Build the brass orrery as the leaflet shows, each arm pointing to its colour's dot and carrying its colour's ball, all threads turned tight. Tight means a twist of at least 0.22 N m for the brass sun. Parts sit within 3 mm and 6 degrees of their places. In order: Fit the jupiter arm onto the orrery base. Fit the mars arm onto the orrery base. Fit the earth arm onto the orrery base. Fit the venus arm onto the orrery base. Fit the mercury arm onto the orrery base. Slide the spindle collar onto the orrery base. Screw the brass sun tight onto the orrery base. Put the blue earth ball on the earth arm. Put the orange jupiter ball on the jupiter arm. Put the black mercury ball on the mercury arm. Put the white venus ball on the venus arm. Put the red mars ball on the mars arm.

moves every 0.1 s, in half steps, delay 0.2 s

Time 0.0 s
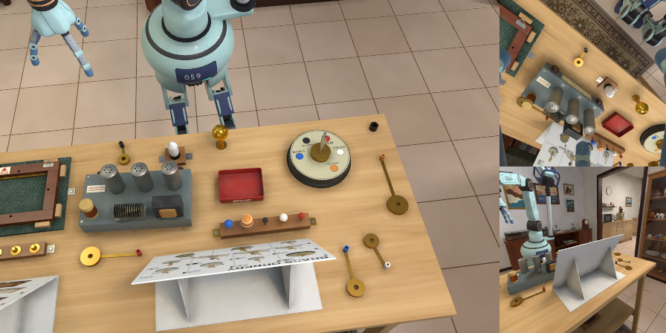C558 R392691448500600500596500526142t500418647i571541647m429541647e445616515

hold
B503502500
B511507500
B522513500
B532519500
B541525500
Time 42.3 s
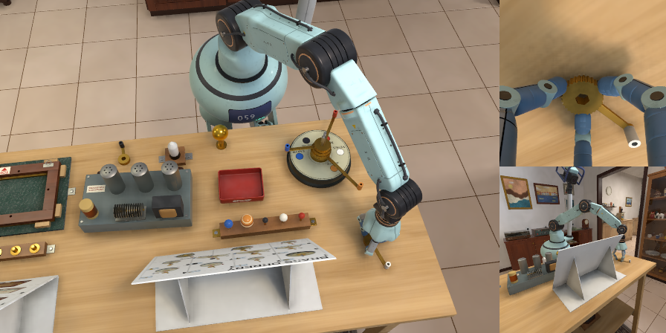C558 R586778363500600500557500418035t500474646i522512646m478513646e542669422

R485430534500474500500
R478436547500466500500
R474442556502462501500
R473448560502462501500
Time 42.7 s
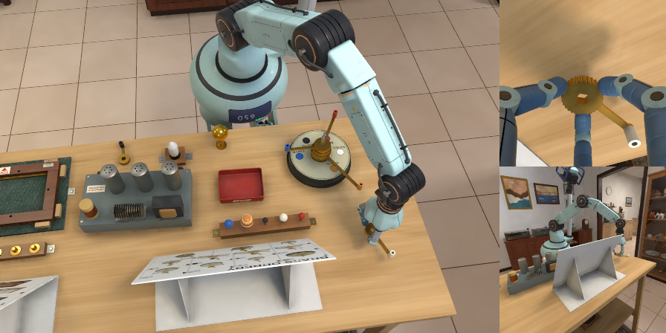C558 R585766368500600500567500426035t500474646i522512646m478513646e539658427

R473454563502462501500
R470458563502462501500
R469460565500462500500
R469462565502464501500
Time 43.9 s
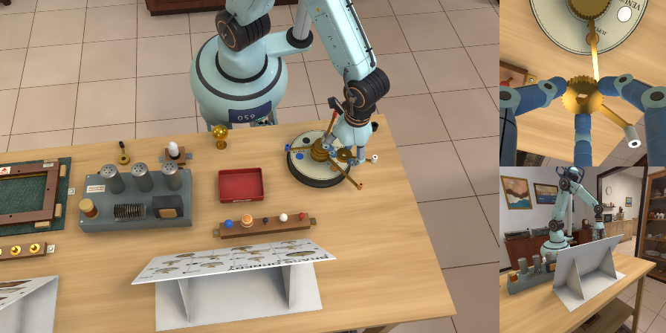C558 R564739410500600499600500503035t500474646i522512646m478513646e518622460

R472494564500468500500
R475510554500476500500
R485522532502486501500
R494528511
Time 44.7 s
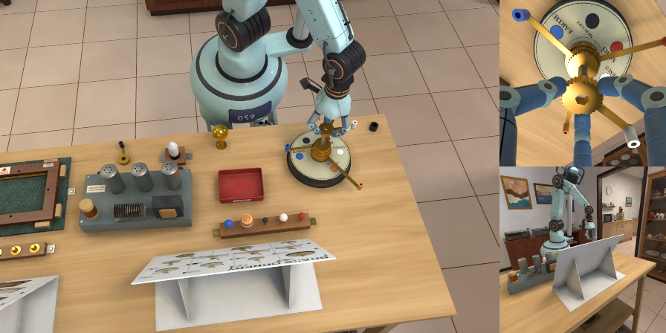C558 R555740429500600500593500536035t500474646i522513646m477513646e509617472

R500508500500504497500
R500518500
R500526503
R502534501
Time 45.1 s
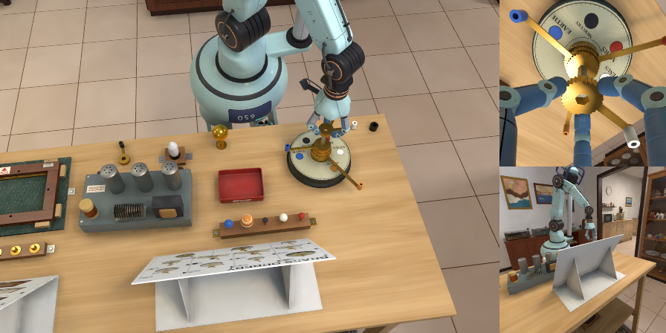C558 R555741429501600500594499534035t500474646i522513646m477513646e510617471

R500540500
R500546500
R500546500
R500532500
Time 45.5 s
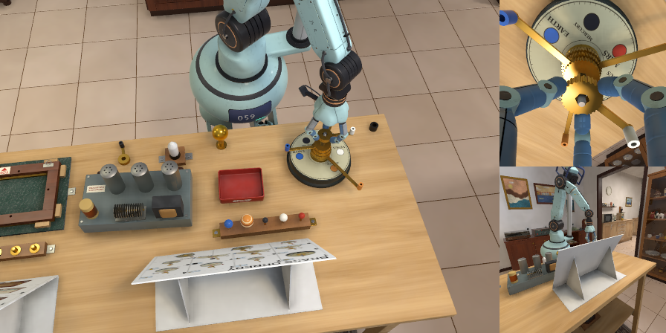C558 R555749429501600500594499534035t500474646i522513646m477513646e515620465

R500516500
R500506500
R500502500
hold
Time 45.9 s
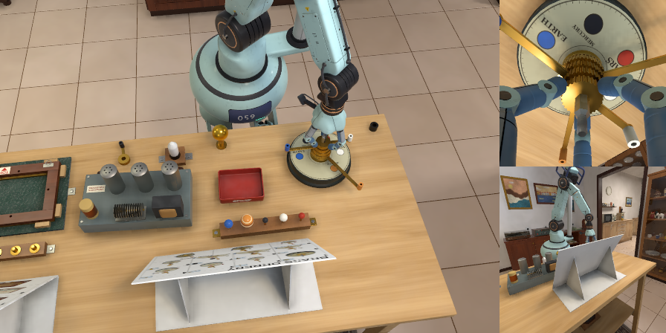C558 R555755429501600500594499534035t500474646i522513646m477513646e517621462

hold
Rt500508497i490495496m510493496
R500498500t500499500i499500500m501500500
Rt500498500i502501500m498501500
R500498500t500496500i503502500m497502500
R500490500t500494500i506503500m495503500
R500480500t500494500i506503500m495503500
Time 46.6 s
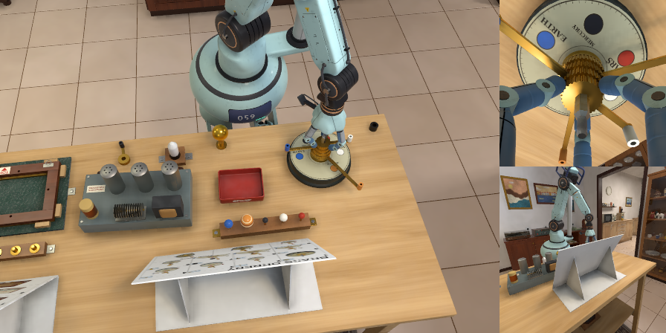C558 R555755429501600500594499534041t500471646i524514646m475514646e517621462

R499464502
R500446500t500499500
R500436500
R500432500
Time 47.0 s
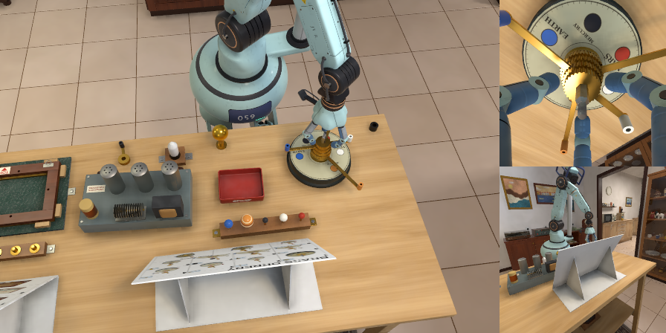C558 R555748429501600500594499534052t500465646i530517646m470517646e513619468

R500448500
R500468500
R501486498
R501496498
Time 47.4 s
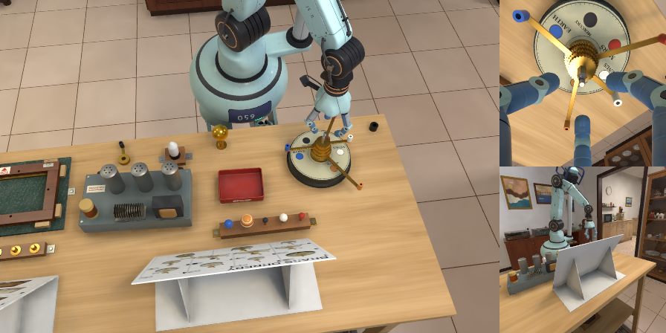C558 R555736429501600500594499534052t500466646i530517646m470517646e507616474

R500500500
hold
B499500500
B491503500
B477507500
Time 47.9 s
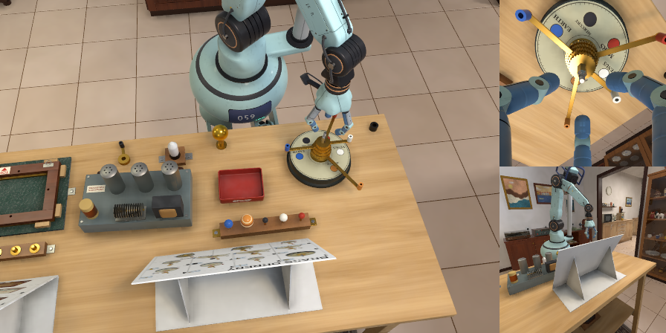C558 R555736429501600500594499534052t500466646i530517646m470517646e506616474

B463512500
B454515500
R501498506 B454515500
B462512500
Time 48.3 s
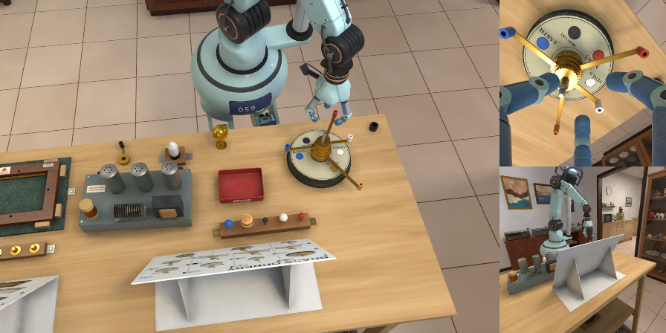C558 R556736444501600500594499534052t500466646i530517646m470517646e507616489

B475508500
hold
hold
hold
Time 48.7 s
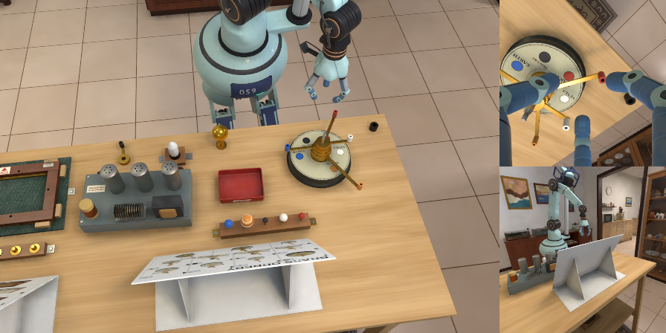C558 R556735458501600499594499534052t500466646i530517646m470517646e508616502

hold
hold
hold
hold
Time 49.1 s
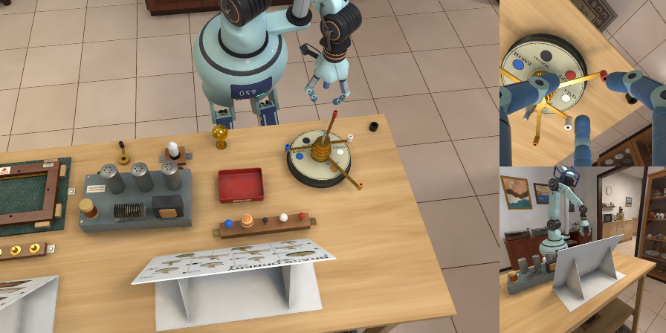C558 R556736456501600500594499534052t500466646i530517646m470517646e508616501

hold
hold
R489502494i499500500m501500500
R474502484t500504499i495498499m505497499
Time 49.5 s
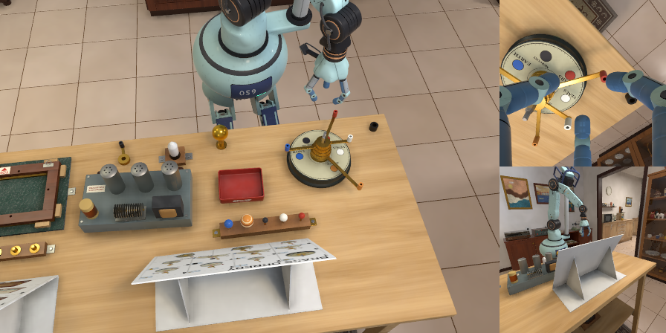C558 R556736456501600500594499534052t500466646i530517646m470517646e508616501

R448506472500502500500t500499500i500501500m500501500
R429508461500504500500t500499501i501500501m499501501
R415510455500504500500i502501501m498501501
R407510456499504502500
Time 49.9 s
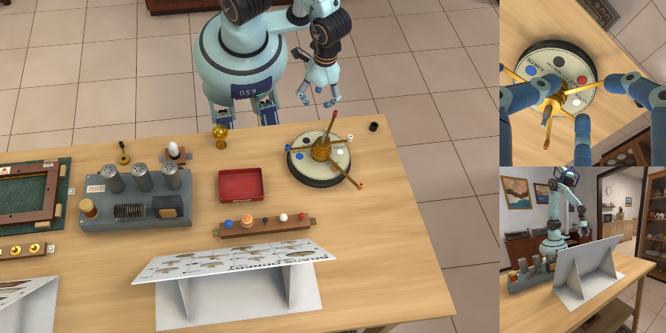C558 R546737450501600500594499533051t500466646i529517646m472517646e506616501

R403510458499506502500
R403510461499506502500
R401512464
R401512467499504504500
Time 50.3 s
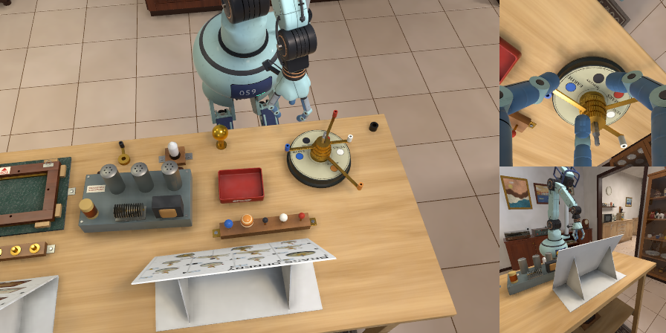C558 R525739441502600500596498529052t500466647i530517647m471517647e504616500

R398510470499506504500
R398510475499506502500
R395512478499506502500
R395512480500504503500
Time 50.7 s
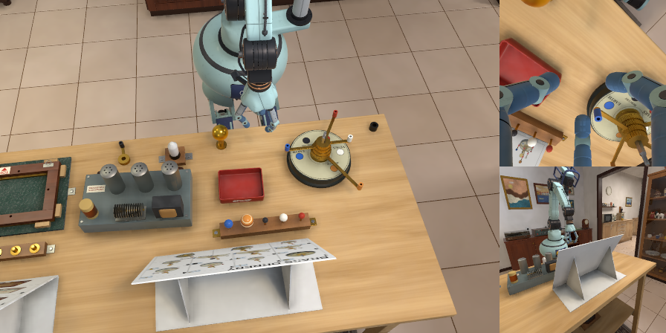C558 R506741435501600500596499526052t500466647i530517647m471517647e503617497

R396512483500504503500
R398510487500504503500
R395510490499504504500
R394512495499506504500
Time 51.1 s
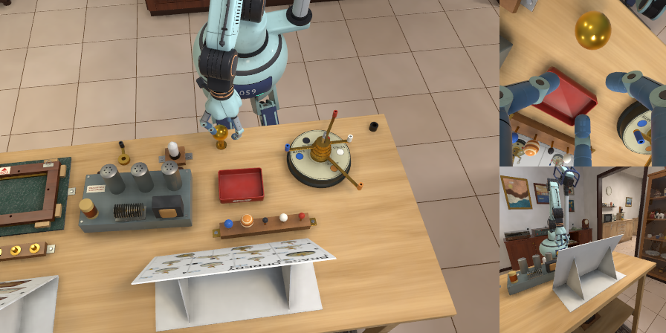C558 R480744430502600500597498522052t500466647i530517647m471517647e497619489

R393512496499506502500
R393510496499504502500
R393512496500504503500
R396512499500506503500
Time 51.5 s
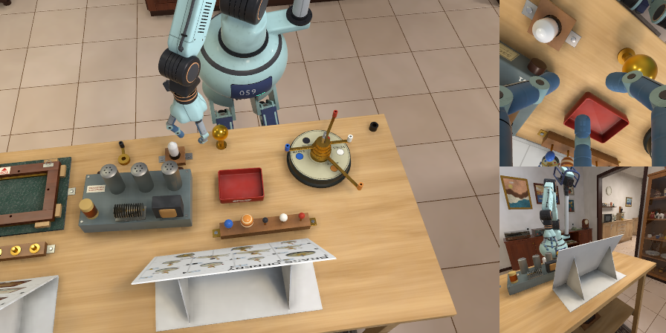C558 R460746429501600500598499519052t500466647i530517647m471517647e491621484

R396512499500506503500
R394514498500504503500
R394520498500504503500
R397526497500506503500
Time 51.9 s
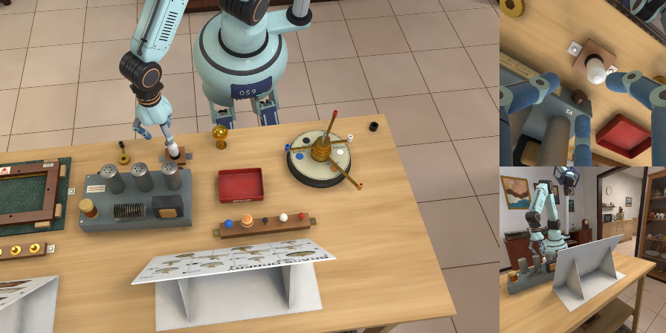C558 R437749429501600500599499515052t500466647i530517647m471517647e479626478

R404538498499506502500
R412552499499504502500
R432566499500504503500
R454572499500504503500
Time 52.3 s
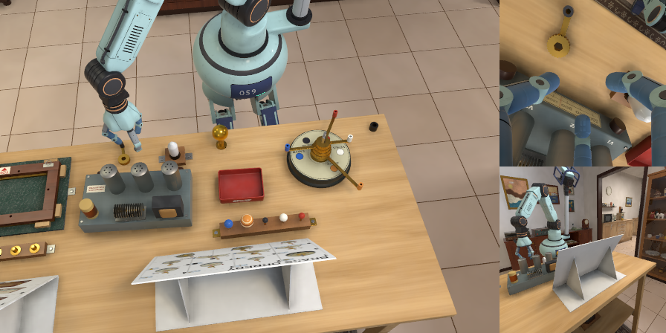C558 R413757428501600500599499511052t500466647i530517647m471517647e461637471

R474560500
R490538500
R498518499
R501506498
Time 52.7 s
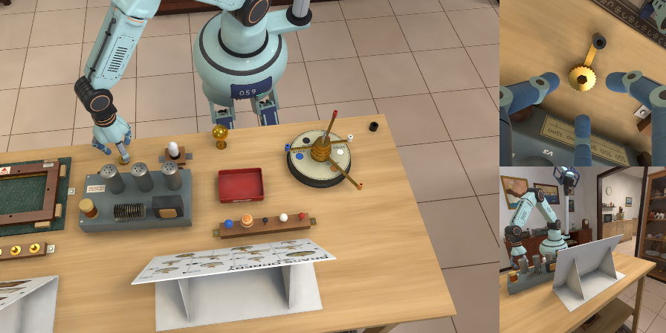C558 R406770428500600500600500509052t500466647i530517647m471517647e454645466

hold
hold
R500508500
R502518501t500501500m501500500
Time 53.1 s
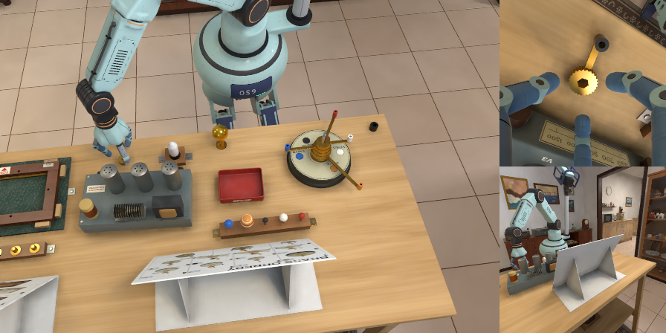C558 R406771428500600500600500509052t500466647i530517647m471517647e454646466

R502530501t500506498i494496498m507496498
R501536498t500504500i497498500m503499500
R500528497t500507498i492495497m508495497
R500518500t500499501i501501501m500500501
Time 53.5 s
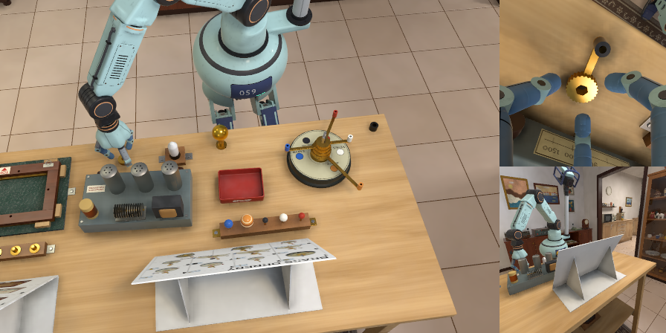C558 R406777428500600500600500509044t500470646i526515646m475515646e452649464

Rt500499501i501501501m498501501
hold
R500502500
R500502500
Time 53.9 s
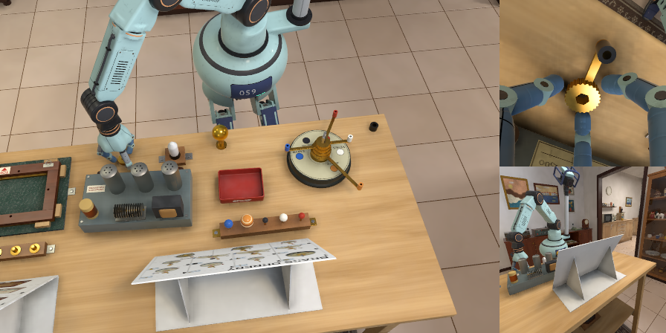C558 R406779428500600500600500509044t500470647i526515646m475515647e451650463

Rt500507500i495497500m505497500
Rt500505499i497498499m503498499
R500504500t500511496i488493495m512493495
Rt500516493i480489490m520488490
Rt500517493i480488490m521488490
Rt500515494
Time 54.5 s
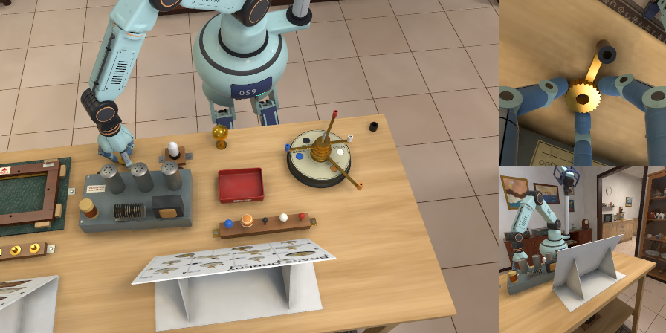C558 R406779428499600500600501509033t500476646i521512645m479512645e451650463

Ri482490492
R500492500i482490491
R502476501
R504450501
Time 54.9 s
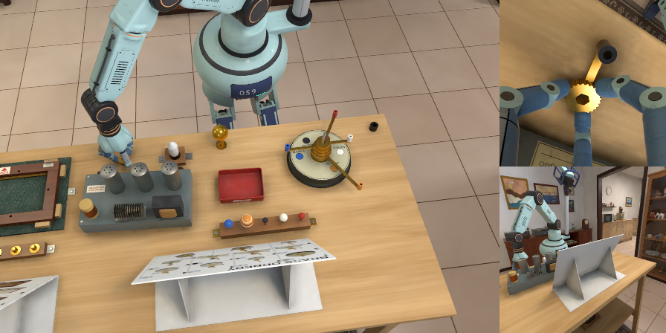C558 R406779428499600500600501509029t500477645i520511645m480511645e451651463

R511428499500498500500
R528418500501496498500
R548414500501494498500
R570424499500492500500
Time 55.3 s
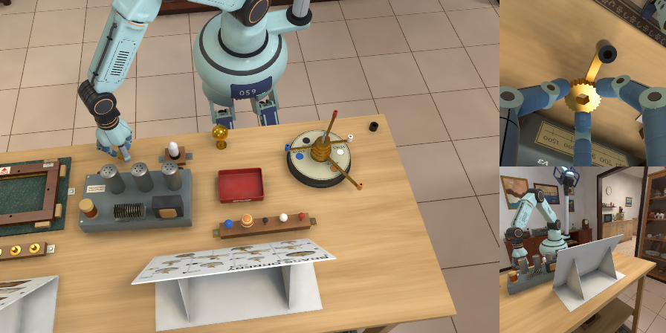C558 R407769428499600500599501510029t500477645i520511645m481511645e455644466

R582442499500492500500
R592456500501492498500
R598466499501492498500
R602472500501492498500
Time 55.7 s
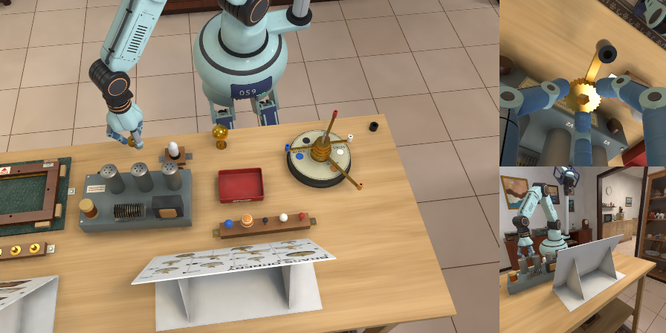C558 R421753428499600499599501515029t500477645i520511645m481511645e469632473

R604478501501494498500
R605482500501494498500
R604484498500492497500
R604484498500492497500
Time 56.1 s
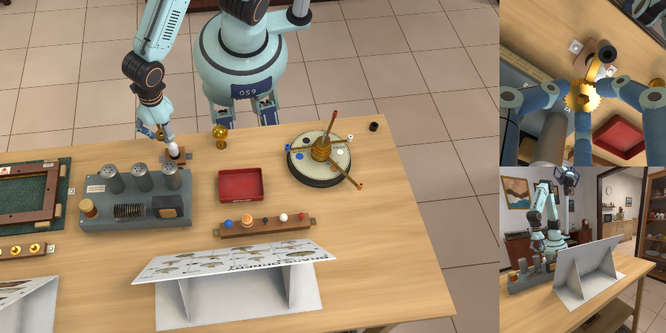C558 R443747428499600500598501521029t500477645i520511645m481511645e482625479

R604482498501492498500
R604482498501492498500
R605482500500494497500
R602484500500494497500m518488490
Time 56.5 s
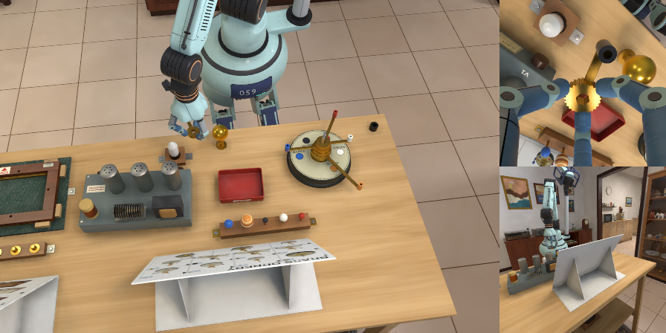C558 R469742429499600500596501527029t500477645i520511645m481511645e495620488

R601484499501492498500
R604482498501492498500
R605482500500492497500
R607482498500494497500
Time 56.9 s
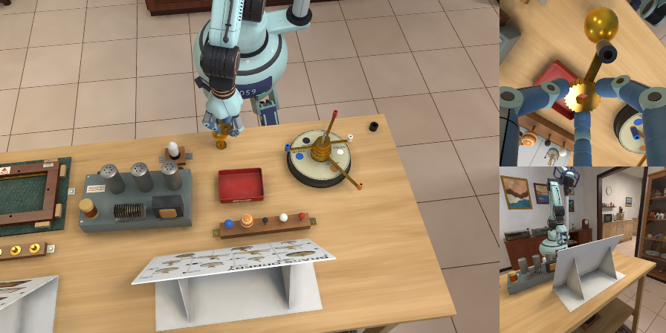C558 R492739429499600500595501532029t500477646i520511645m480511645e501618493

R604484498501494498500
R604484498501492498500
R604484498500492497500
R605486500500494497500
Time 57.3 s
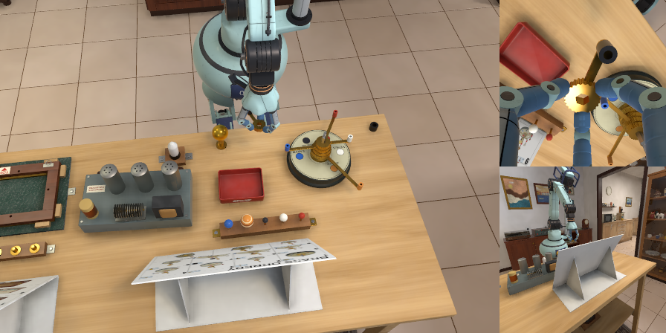C558 R515735429499600500593501537029t500477646i520511645m480511645e504617495

R605488497500494497500
R605494497501492498500
R604502498501492498500
R588518499501494498500
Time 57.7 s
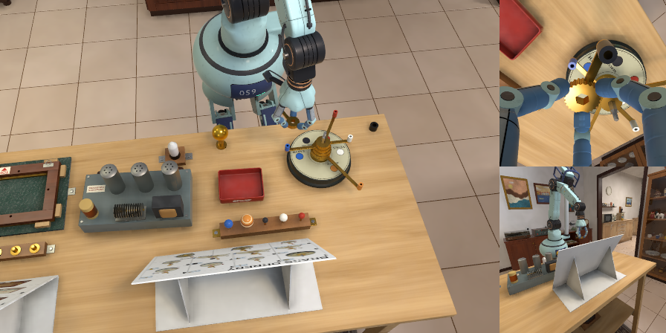C558 R537732429499600500591501542029t500477646i520511645m480511645e509619492

R568532498500496497500
R540536498
R516530500
R503518500
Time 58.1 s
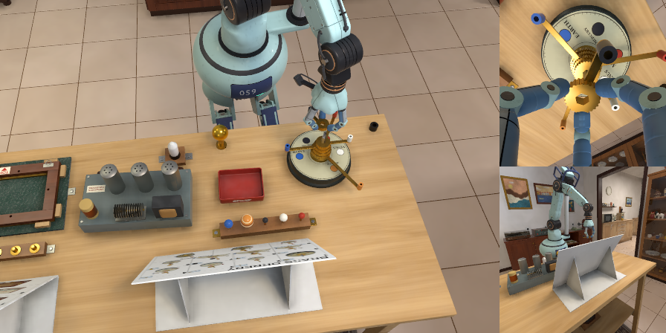C558 R555737429499600500589501546029t500477646i520511645m480511645e516622486

hold
hold
hold
R498504499500496500500
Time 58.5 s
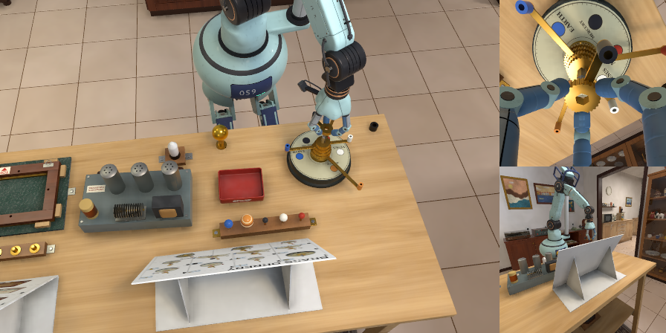C558 R555740429500600500589500546029t500477646i520511645m480511645e516623485

R498508499500494500500
R500514500
R500520500
R500526500
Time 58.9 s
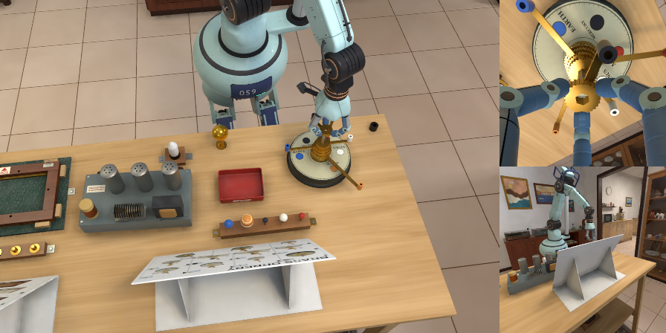C558 R555742429500600500588500548029t500477646i520511645m480511645e517623484

R500530500i483489491m519489490
R500536500
R500538500
R500528500
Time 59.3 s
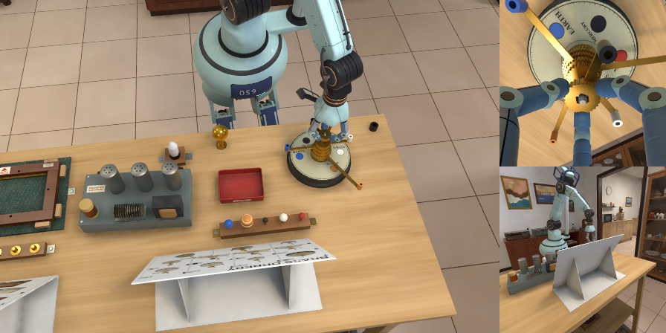C558 R555749429500600500588500548029t500477646i520511645m480511645e519626480

R500516500
hold
hold
hold
